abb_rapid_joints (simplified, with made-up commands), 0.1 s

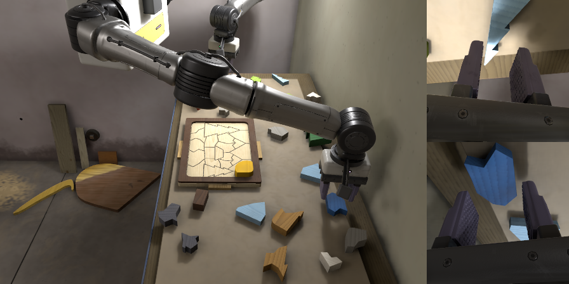R joints 88 26 -111 36 -73 76 -92, 709 -355 48, 0 0 -100, -98 -18 0, 49. L joints 92 37 -105 143 80 -80 16, 296 118 79, 0 0 -100, -100 1 0, 32. Torso joints 414. Base. Camera 622 -1013 653, -24 75 -61, 95 30 0
T_ROB_R: MoveAbsJ [88.4,25.8,-111.3,35.9,-72.8,76.0,-92.3], v10, fine, tool0;
T_ROB_R: g_MoveTo 49.2;
T_ROB_L: MoveAbsJ [91.6,36.7,-105.2,142.6,79.5,-80.2,16.1], v10, fine, tool0;
T_ROB_L: g_MoveTo 31.7;
Set_torso [413.9];
Set_base [0.0,0.0,0.0];

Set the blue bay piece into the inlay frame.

T_ROB_R: MoveAbsJ [87.3,25.3,-111.2,34.8,-72.8,75.4,-92.9], v80, fine, tool0;
T_ROB_L: MoveAbsJ [91.6,36.6,-105.2,142.6,79.5,-80.2,16.1], v10, fine, tool0;
Set_base [-0.2,-0.1,0.0];
